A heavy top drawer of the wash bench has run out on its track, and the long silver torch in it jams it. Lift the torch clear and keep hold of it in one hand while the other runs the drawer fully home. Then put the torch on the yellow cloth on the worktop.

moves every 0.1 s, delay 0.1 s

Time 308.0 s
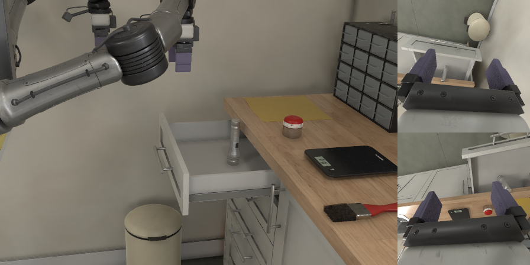C523 R489575548500600500477500597094e472549471 L425581616500600500477500597094e352539653

hold
B504500500
B514500500
B528500500
B542500500
B552499501
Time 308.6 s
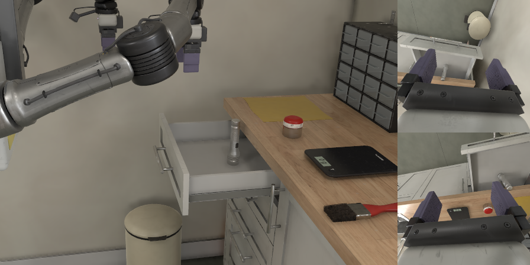C523 R497575550500600500477500597094e478549472 L432581618500600500477500597094e357539654

B558499501
B560500500
B559500500
B554499501
B546499501
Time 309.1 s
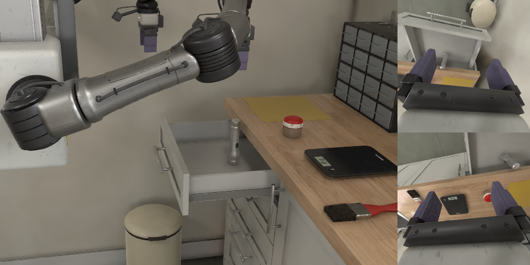C523 R528575558500600500477500597094e508549479 L464581626500600500477500597094e387539661

B534500500
B521500500
hold
hold
hold
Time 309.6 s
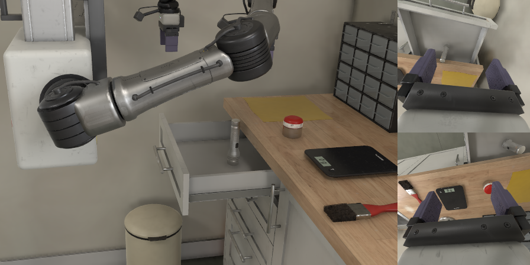C523 R542575561500600500477500597094e524549483 L477581628500600500477500597094e403539665

hold
hold
hold
hold
R496505501500500499460 L501502500500500500481
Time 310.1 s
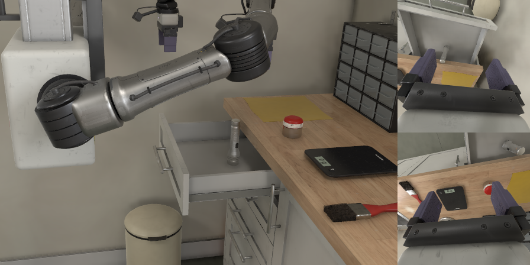C523 R541575560500600500477500597094e524549483 L476581628500600500477500597094e403539665

R491511501501500498460 L504504499500500499500
R482521502501499496460 L507508498500500498500
R475529503502499494460 L511512497501500497500
R469535504503498491460 L515517496501500495500
R467538504504498489460 L518521496501500494500
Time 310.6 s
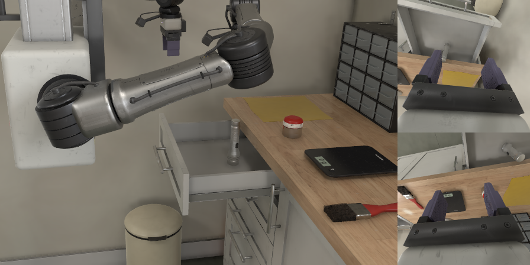C523 R532586561508600503476499597065e525552480 L480586627504600501477500597075e405538665

R466539504504498488460 L521523495502500492500
R466538505504498487460 L523524495502500491500
R467539505504498486460 L523525495502501490500
R467539505505497486466 L523525495502501489500
R466538505505497485500 L523524494502500488500
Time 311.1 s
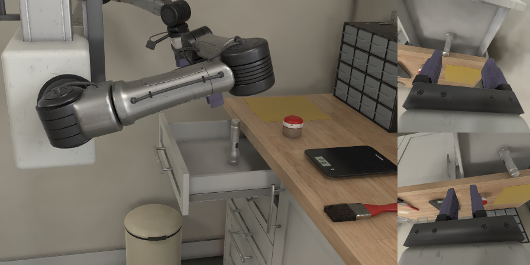C523 R513607563532594512471498596020e527556481 L492599625519598505477500597075e413537664

R466537505505497485500 L523524494502500488500
R467538505505497485500 L523524495502500488500e521505499
R467538505505498484500 L523523495502500488500
R468538505505498484500 L523523495502500488500
R469540505505497484500 L523524495503500488500
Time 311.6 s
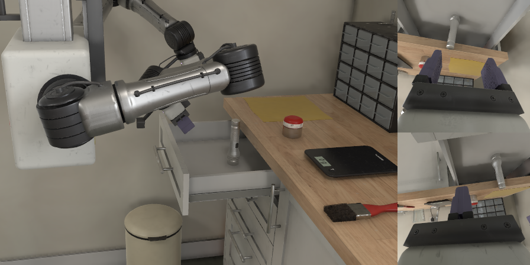C523 R495628566557579523466497594000e524563499 L505612622540591509477500597075e425538664

R472542504505497485500 L523524495503500489500
R475544504505498486500 L523524495502501489500
R480546504504498486500 L522523495501501490500
R484548504504498487500 L521521495501500492500
R489548504504498489500e485561514 L518518496501500493500
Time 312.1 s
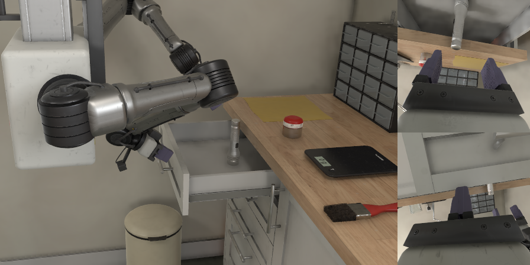C523 R481653568575557533461499592000e512579525 L517625620556582512478500598075e439544663

R494546503503498490500e492572496 L515515497501500494500
R498542500502499492500e493556493 L512513497501500496500
R501533501501499495500e493536495 L509509498
R503522502501499497500e495522496 L506506499500500499500
R503514500 L504504499500500499500
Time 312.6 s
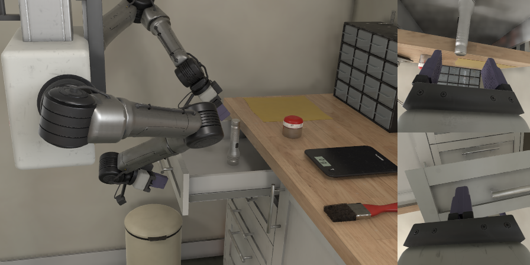C523 R479675569582543538458500591000e505608527 L524633619562577514478500598075e448551662

R501506499500500500500
hold
hold
hold
hold
L503503501500500500474
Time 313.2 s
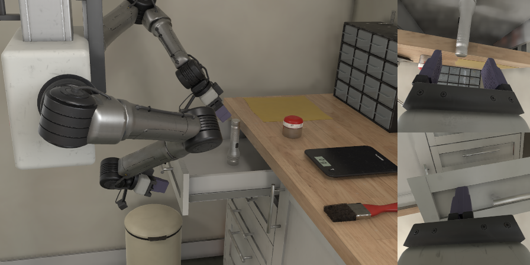C523 R480677569582542538458500591000e504611527 L525633618562577514478500598075e449552661

L507508501
L512516502
L516523502
L518525503
L518523503
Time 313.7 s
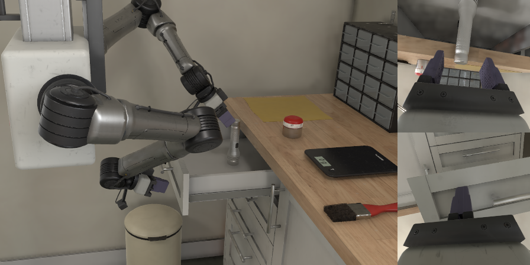C523 R480677569582543538458500591000e504611527 L530640619562577514478500598064e455556660

L514518502e516507491
L510514502e514500490
L507510501e511499492
L504506501e508497493
L502503501
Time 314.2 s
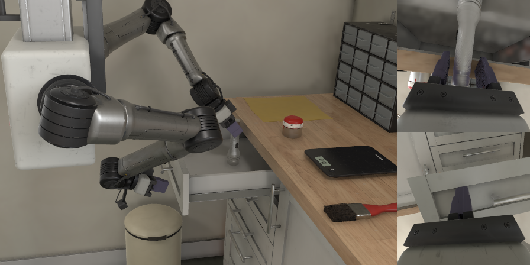C523 R480677569582543538458500591000e504611527 L537649621562577514478500598049e463559656

hold
hold
L500500500500500500460
L500500500500500500460
L500500500500500500460
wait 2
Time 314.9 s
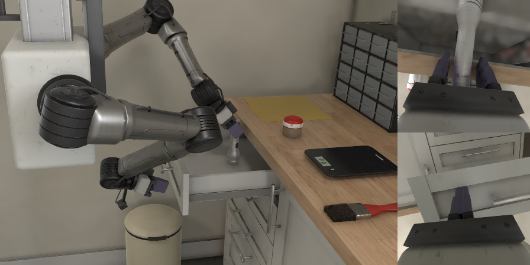C523 R480677569582543538458500591000e504611527 L537650621562577514478500598044e464559655

L500500500500500500461
hold
hold
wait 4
L499495500
L498489499
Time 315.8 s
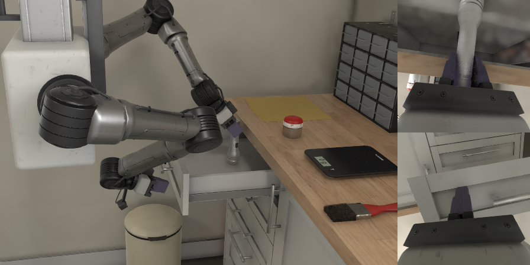C523 R480677569582543538458500591000e504611527 L537650621562577514478500598028e464559655

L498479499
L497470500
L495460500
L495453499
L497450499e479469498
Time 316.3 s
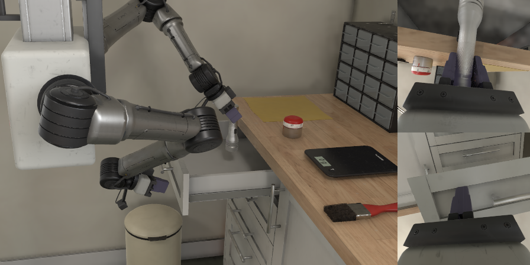C523 R480677569582543538458500591000e504611527 L535634621562577514478500598028e459549655

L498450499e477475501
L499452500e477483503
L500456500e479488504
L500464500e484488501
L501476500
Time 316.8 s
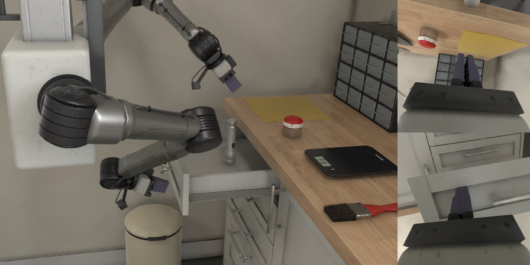C523 R480677569582543538458500591000e504611527 L534609620562577514478500598000e447536655

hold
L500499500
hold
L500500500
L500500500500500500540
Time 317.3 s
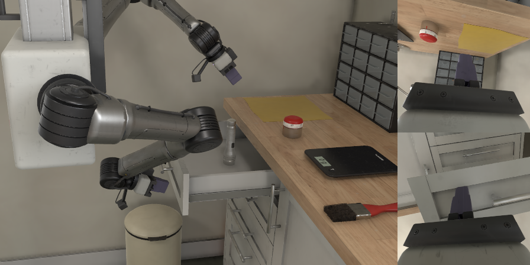C523 R480677569582543538458500591000e504611527 L534605620562577514478500598000e444533654

L499503500500500500540
L498507500500500500540
L496514500500500500540
L493520499500500500540
L490528498500500500540
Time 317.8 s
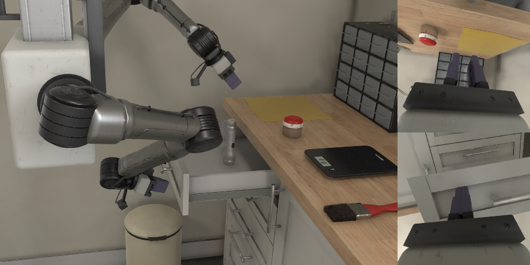C523 R480677569582543538458500591000e504611527 L533609620562577514478500598024e445535655

L488534498500500500540
L487537499500500500538
L487538499
L490539499
L495539500
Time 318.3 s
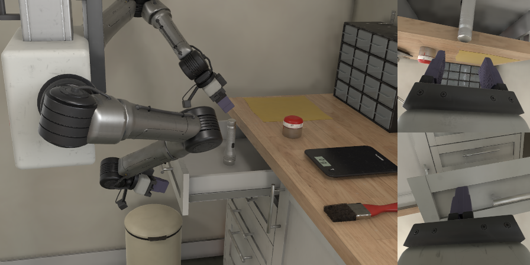C523 R480677569582543538458500591000e504611527 L526628619562577514478500598069e448546659

L504536501
L512531503
L515525503
L514520503
L511515502
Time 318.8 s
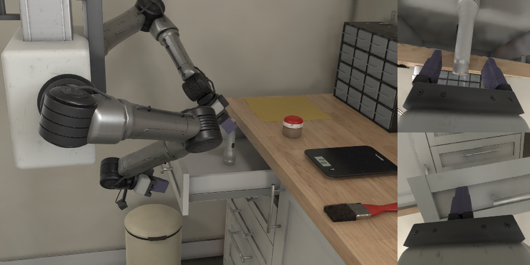C523 R480677569582543538458500591000e504611527 L531645620562577514478500598075e457558660

L508511502e511501493
L506508501e511496491
L505505501e508497493
L502503501e504498496
hold
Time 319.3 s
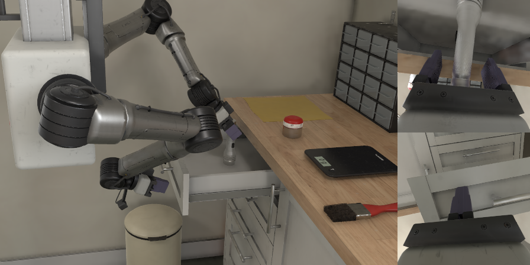C523 R480677569582543538458500591000e504611527 L535651621562577514478500598075e462559656

hold
L500500500500500500460
L500500500500500500460
L500500500500500500460
hold
L500500500500500500460
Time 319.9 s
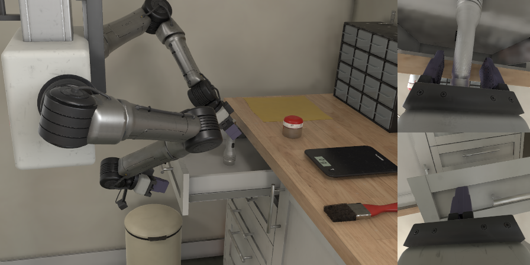C523 R480677569582543538458500591000e504611527 L534651621562577514478500598063e463559656

L500500500500500500460
L500500500500500500460
L500500500500500500460
hold
hold
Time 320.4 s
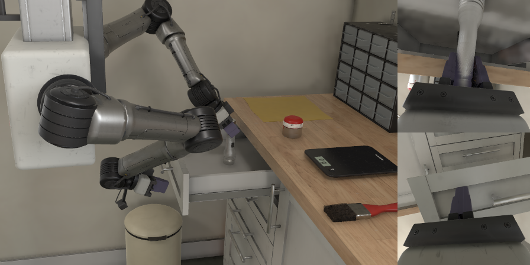C523 R480677569582543538458500591000e504611527 L535651621562577514478500598028e463559656

hold
hold
L500496500
L499489500
L497479499
L496469499
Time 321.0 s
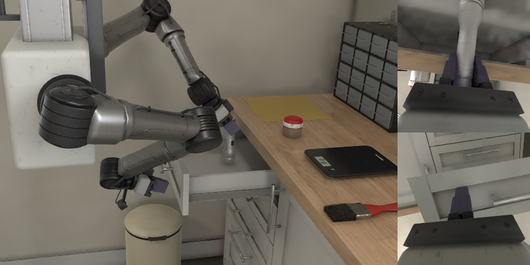C523 R480677569582543538458500591000e504611527 L534647621562577514478500598028e462557656

L495460499
L496453500
L497450500
L498450500e477474500
L499452499e477479501
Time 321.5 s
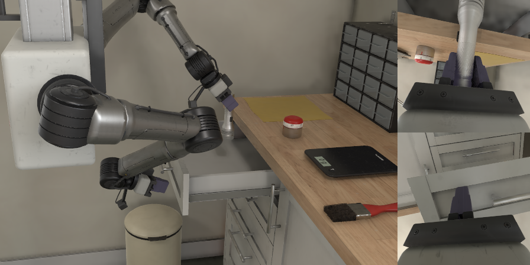C523 R480677569582543538458500591000e504611527 L532624621562577514478500598028e453541655

L500455500e479484501
L501462500e482491503
L501470500e487494502
L500480500
L500488500
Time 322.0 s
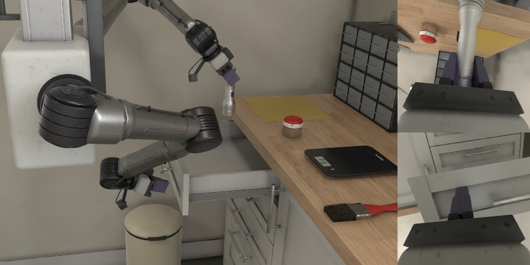C523 R480677569582543538458500591000e504611527 L532603620562577514478500598028e442533655

L501494500
hold
hold
hold
R504500501 L501500502
R509500502 L504500504
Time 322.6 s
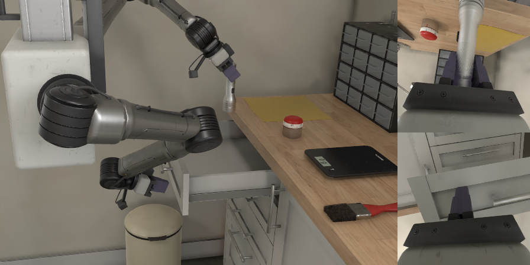C523 R480677569582543538458500591000e504611527 L532601620562577514478500598028e441532655

R515500503 L508500507
R519500503 L512499510
R524500504 L516499515
R528500505 L519500518
R538500508 L523500521
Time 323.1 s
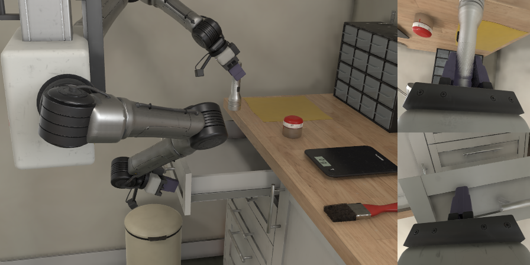C523 R489677571582543538458500591000e508607524 L537602626562577514478500598028e442533655

R546500509 L525499522
R551500510 L525499523
R554500510 L525499523
R555500510e509485491 L525499522
R555499509e507486493 L525499522
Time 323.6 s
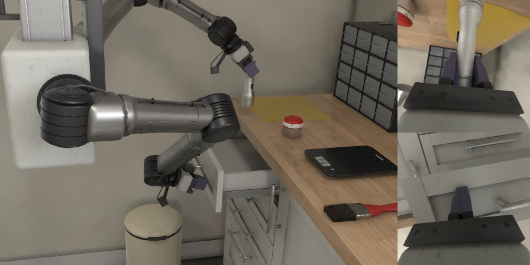C523 R513677577582543538458500591000e514599519 L550602639562577514478500598028e448536654

R554499509e506490493 L524499523
R554499509e505494493 L524499522
R552500509e504498494 L525500522
R548500508e502501497 L525499522
R541499507 L523500520
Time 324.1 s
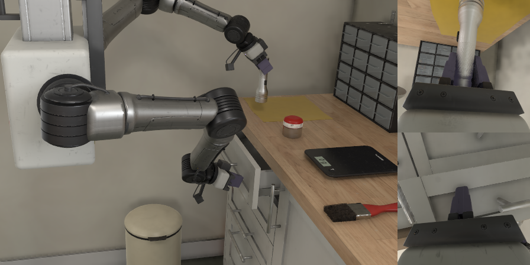C523 R541677583582543538458500591000e517595515 L564603651562577514478500598028e456542653

R534499505 L521500519
R527499504 L518500517
R521499503 L515499514
R517499503 L512499511
R514500502 L510499509
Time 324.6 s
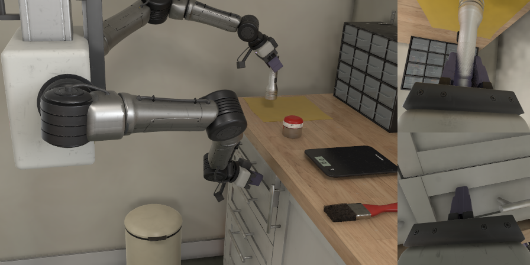C523 R556677586582543538458500591000e518596514 L573603661562577514478500598028e464550651

R510501502 L507499506
R507500502e501505496 L504500503
Re501504497
hold
hold
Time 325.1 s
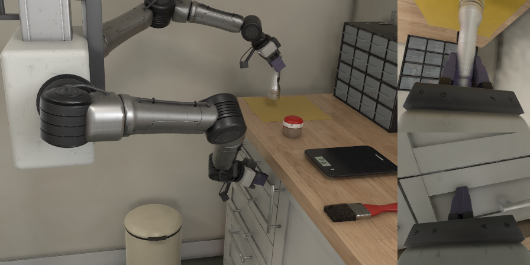C523 R559677586582542538458500591000e518598513 L576603663562577514478500598028e467552650

L501498501
R504500501 L501499501
R500500501 L501503501
R493500499500500500540 L501509501
R480500497500500500540e500494501 L501516500
R468500494500500500540e500492502 L499520500
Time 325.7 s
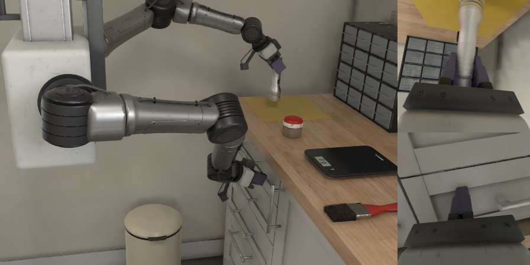C523 R557677586583542538459500591000e518597513 L576606663563577514478500598028e467553651

R461500493500500500540e499493504 L499517500
R460501493500500500540e498495505 L500511500
R466500494500500500540 L500507500
R474500495500500500540 L500505500
R482499496500500500532 L500503500
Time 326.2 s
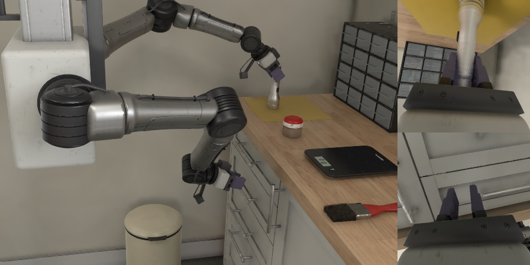C523 R538677581582542538458500591029e517594515 L576613663563577514478500598028e468556651

R489500498
R495500499
hold
hold
hold
L500500500
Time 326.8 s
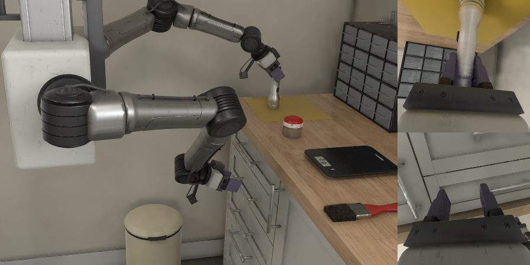C523 R533677581582542538458500591056e517594516 L576613663562577514478500598028e468556651

hold
hold
hold
L500500500500500500521
hold
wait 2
